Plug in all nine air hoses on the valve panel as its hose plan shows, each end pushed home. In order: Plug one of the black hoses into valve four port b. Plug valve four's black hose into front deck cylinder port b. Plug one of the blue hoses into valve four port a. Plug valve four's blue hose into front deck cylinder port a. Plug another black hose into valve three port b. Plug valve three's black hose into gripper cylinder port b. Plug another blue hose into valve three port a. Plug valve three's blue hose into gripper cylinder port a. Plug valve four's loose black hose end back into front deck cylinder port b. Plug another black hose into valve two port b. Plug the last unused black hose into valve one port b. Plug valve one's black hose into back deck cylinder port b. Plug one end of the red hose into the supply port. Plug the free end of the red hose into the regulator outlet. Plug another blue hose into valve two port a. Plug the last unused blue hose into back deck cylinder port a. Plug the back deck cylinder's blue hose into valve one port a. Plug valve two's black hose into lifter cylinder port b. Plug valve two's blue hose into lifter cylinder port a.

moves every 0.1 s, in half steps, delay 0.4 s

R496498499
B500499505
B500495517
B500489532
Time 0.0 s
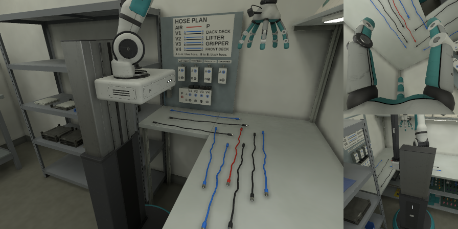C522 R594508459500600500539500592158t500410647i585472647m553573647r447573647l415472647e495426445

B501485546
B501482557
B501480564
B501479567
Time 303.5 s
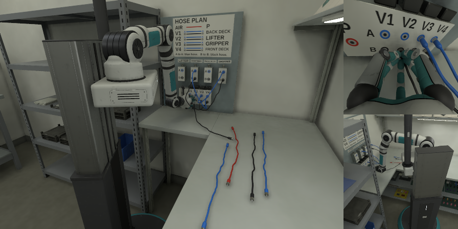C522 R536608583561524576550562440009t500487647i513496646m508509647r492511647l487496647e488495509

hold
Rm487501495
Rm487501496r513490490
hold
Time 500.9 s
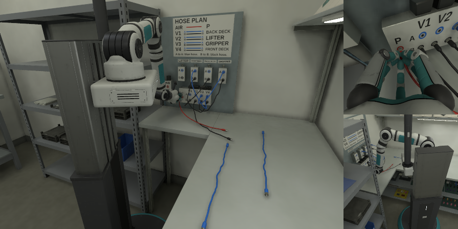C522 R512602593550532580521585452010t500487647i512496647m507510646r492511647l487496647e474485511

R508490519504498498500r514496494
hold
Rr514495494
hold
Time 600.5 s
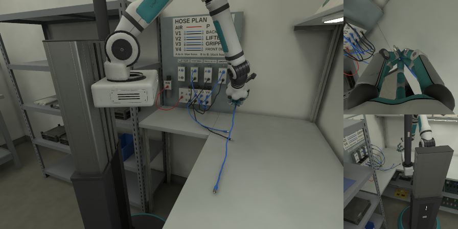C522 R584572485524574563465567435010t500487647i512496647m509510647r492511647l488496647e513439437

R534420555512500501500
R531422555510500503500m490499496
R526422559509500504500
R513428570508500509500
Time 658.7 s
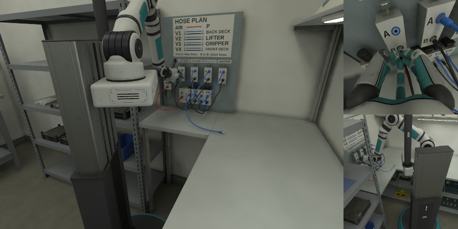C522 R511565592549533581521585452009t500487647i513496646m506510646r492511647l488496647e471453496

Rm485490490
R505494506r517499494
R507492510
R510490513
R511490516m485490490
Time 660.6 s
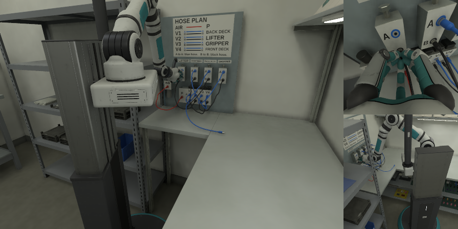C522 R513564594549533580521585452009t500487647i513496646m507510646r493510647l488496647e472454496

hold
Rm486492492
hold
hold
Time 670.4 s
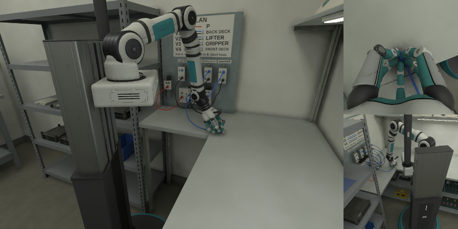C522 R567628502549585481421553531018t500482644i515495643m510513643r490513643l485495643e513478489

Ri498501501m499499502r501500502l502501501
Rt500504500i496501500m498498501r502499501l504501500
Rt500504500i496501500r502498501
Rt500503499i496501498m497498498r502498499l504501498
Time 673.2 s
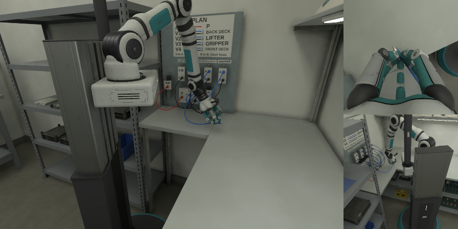C522 R563613504549585481421553531011t500487646i512496646m509511647r491511648l488496647e508465486

hold
Rm493499497
Rr505497497
hold
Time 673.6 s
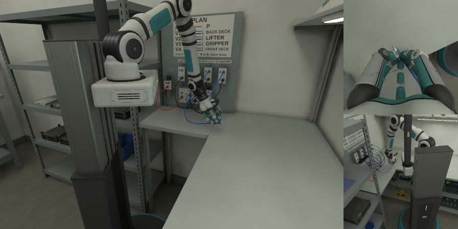C522 R563613504549585481421553531011t500487646i512496646m509510647r492511647l488496647e508465486

hold
hold
Rm492499497r506498497
hold
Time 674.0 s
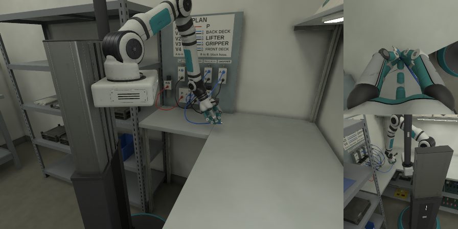C522 R563613504549585481421553531010t500487646i512496646m509510647r492510647l488496647e508465486

hold
hold
Rm492499498r506497498
hold
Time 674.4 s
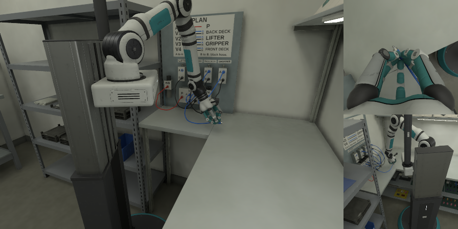C522 R563613504549585481421553531010t500487646i512496646m508510646r492511646l488496647e508465486

hold
Rm491499497r507497497
hold
hold
R483494500496494502500
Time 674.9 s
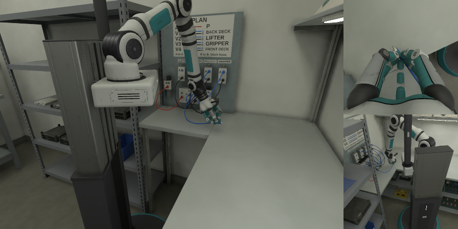C522 R563613504549585481421553531010t500487646i512496646m508510647r492511647l488496647e508465486

R465488504492486504500m491499496
R450482507489480504500r508497496
R438478509485476506500
R430476510484472508500
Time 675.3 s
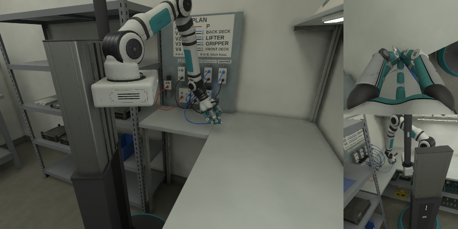C522 R563613504549585481421553531010t500487646i512496646m508510647r492511647l488496647e508465486

R426476512484468508500
R426474515484468508500
R430470518485468506500
R432468521486466505500m490499496
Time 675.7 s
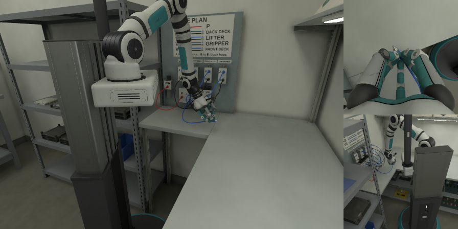C522 R551609506549585481415552511010t500487646i512496646m508510647r492510647l488496647e499459489

R434466525486466505500
R434464528488466503500
R435462531488466503500
R437460535490466503500r508498496
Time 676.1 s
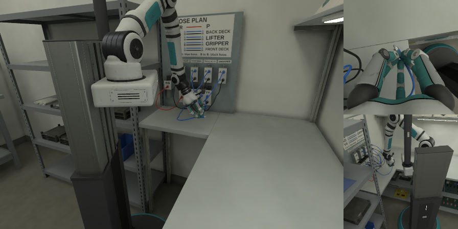C522 R535603510550585483413547483010t500487646i512496646m508510647r492510647l488496647e487452490

R439458539492464501500
R438456543492464501500m489499495r509498496
R438454546492464501500
R442448551494464501500
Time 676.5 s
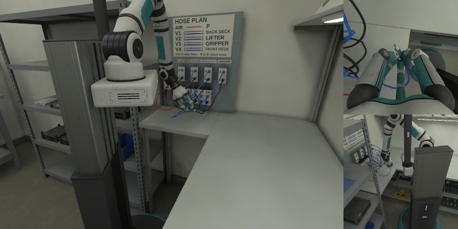C522 R521595517552585488421542456010t500487646i512496646m508510647r492510647l488496647e475446489

R445442557497464500500
R454438565498466499500
R465434571498468499500
R477432575498472499500
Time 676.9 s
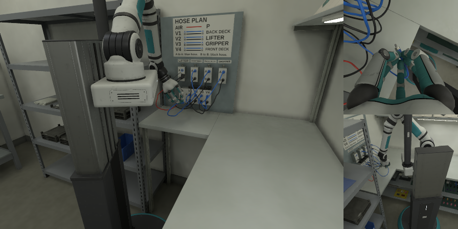C522 R507585527553584498436539433010t500487646i512496646m508511647r492510646l488496647e465439484

R489430579501474498500m488498495r509497497
R503430580502478497500
R513432580502482497500
R519434582504484495500
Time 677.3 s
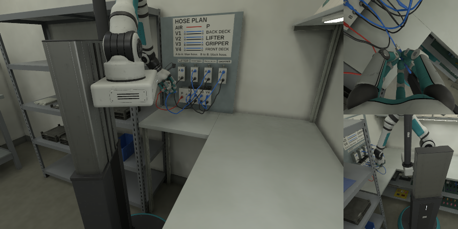C522 R497571543553584510456538419010t500487646i512496646m508511647r492510646l488496647e460434478

R525438581504484495500
R529446581505486496500r509497496
R535460581505490496500m487497495
R539490571505496496500
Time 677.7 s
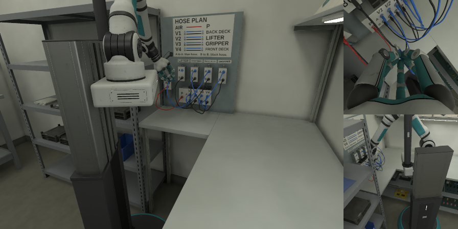C522 R497556562553583520471540413010t500487646i512496646m508511647r492510647l488496647e460433476

R541518558505502496500t500500501r510498496
R536526542
R524522528506502499500
R515512516
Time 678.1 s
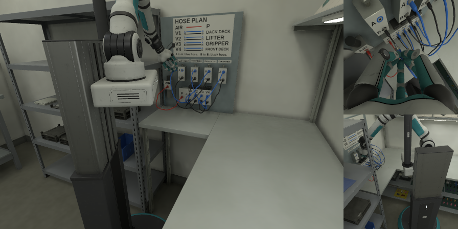C522 R503546578553581526479543412010t500487646i512496646m508511647r492510647l488496647e462435479

R508504509t500500499m488497494
R502500504500500500500
R500498503
R500498500
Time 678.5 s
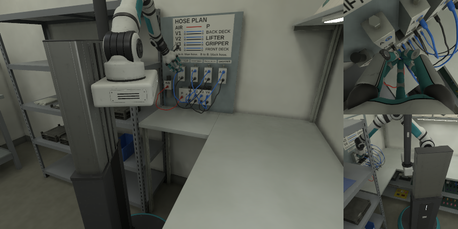C522 R511551590554579528478545413010t500487647i512496646m508511647r492510647l488496647e465443488

hold
hold
Rt500501500m487496493r511498495
hold
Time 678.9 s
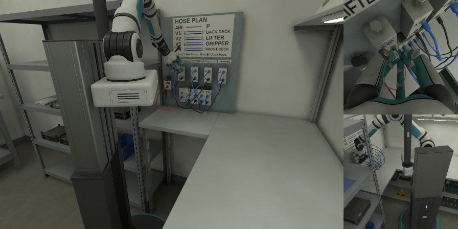C522 R512551592554579528478546414010t500487647i512496646m508511647r492510647l488496647e466444490

Rr511499495
hold
hold
hold
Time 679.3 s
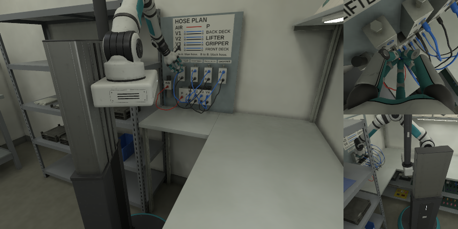C522 R512551591554579528478546414010t500487647i512496646m508511647r492510647l488496647e466444490

Rr512499496
hold
hold
hold
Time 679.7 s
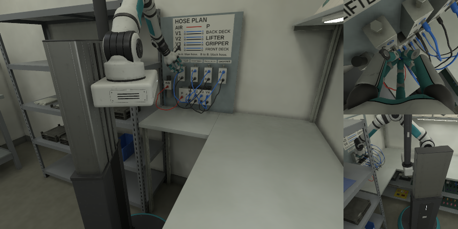C522 R512551591554579528478546414010t500487647i512496646m508511647r492510646l488496647e466444490

R501498498500492500500
R501500498503484500500m487495494
R504500498503480500500
R504500498503480500500r513499496
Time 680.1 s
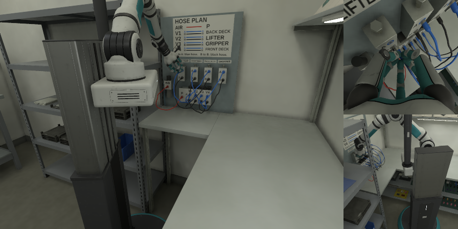C522 R512551591554579528478546414010t500487647i512496646m508511647r492510647l488496647e466444490

R504498501
R503498502500496500500m487495493
R501498506r513499495
R500498503
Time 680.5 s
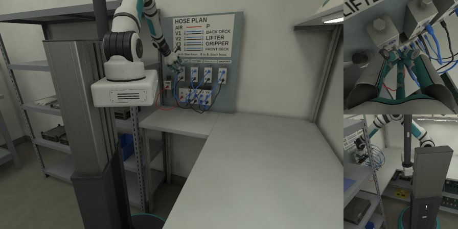C522 R512552592551578535489547412010t500487647i512496646m508511647r492510647l488496647e467442487

R502498501
R503498500501500498500
R501498498511498496500
R500498497520494493500m487494492
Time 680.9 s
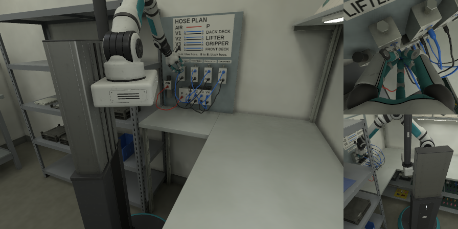C522 R513552593550578537492547412010t500487647i512496646m508511647r492510647l488496647e467443488

R499496494524492491500r513499494
R498496493523490490500
R498498496522490491500m486493492
R498498496522492491500
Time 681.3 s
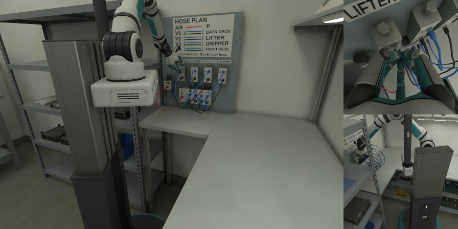C522 R513552593551575542494552415010t500487647i513496646m508512647r492511647l488496647e467442486

R500498497524492491500
R498498499526492489500m487492492r513498495
R500498497528490489500
R500498500531488488500
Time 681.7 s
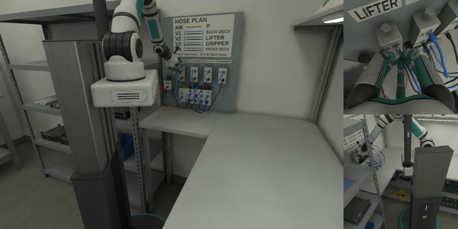C522 R513551593552563557504565425011t500487647i513496646m508512647r492511647l488496647e467440485

R502498501531488488500m487492492r514497494
R502498501528490489500
R502496504518494493500
Rr514496494
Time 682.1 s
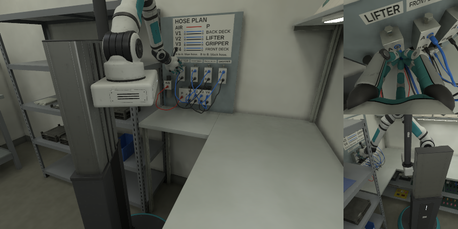C522 R512551593552549570512577437010t500487647i513496646m507511647r492511647l488496647e468441485

R504494505m488492492
hold
R505494504
R506490505r514496494
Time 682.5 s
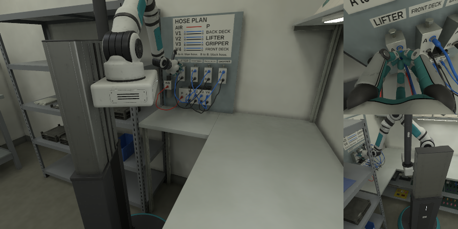C522 R512551592549533581521586453010t500487647i513496646m507511646r492511647l488496647e470444489

R506488505m488493493
R508488509
R510490510
R510492513m488494494
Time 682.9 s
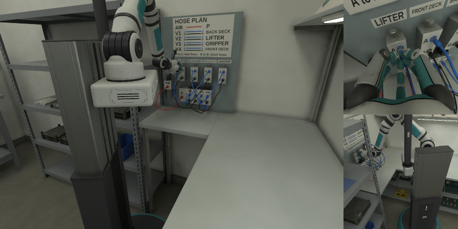C522 R511551592549532581521586453009t500487647i512496646m507510646r492511647l488496647e469444488

R511494516
hold
hold
Rm488494494
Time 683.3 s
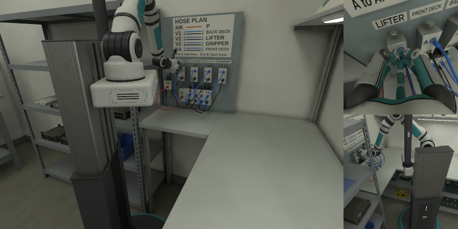C522 R512550593549533581521586453009t500487647i513496646m507509646r492510647l488496647e469444488

R512494514
Rm489495495
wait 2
R512496514
R515496514
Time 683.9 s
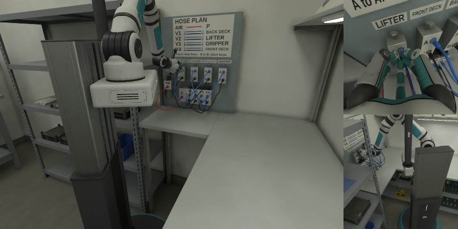C522 R512550593549533580521585452009t500487647i513496646m507510646r492510647l488496647e469444488

R515496514m489496495
R515496514
hold
hold
R513496512r514497494
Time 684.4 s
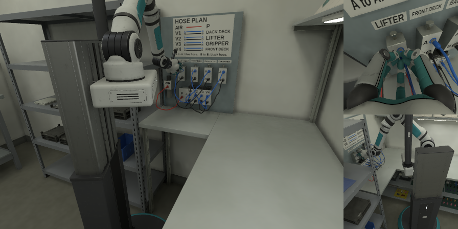C522 R512550593549533580521585452009t500487647i513496646m507510646r492510647l488496647e470444488

Rm489496496
hold
hold
R509494512m489496495
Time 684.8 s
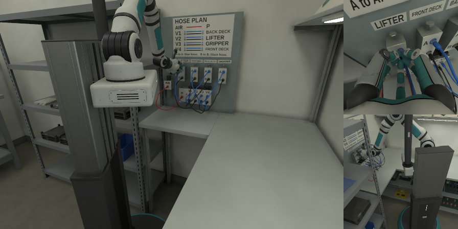C522 R513550594549533580521585452009t500487647i513496646m507510646r492511647l488496647e470444489

R510494513m490496495
R511494516r515496493
R512494517
hold
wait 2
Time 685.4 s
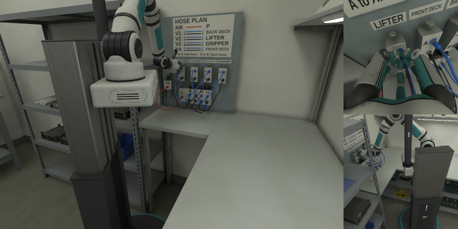C522 R513550594549533580521585452010t500487647i513496646m507510647r492511647l488496647e470444489

R507494510
R505496504r515495493
R502498497
R500498493m490497496
R499496492
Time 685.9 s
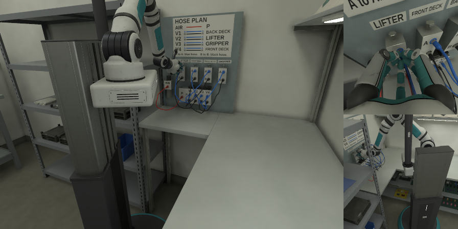C522 R513550594549533580521585452010t500487647i513496646m508510647r492511647l488496647e470444489

R502498491m490498496r514496492
R502498491501500498500
hold
Rm490499496
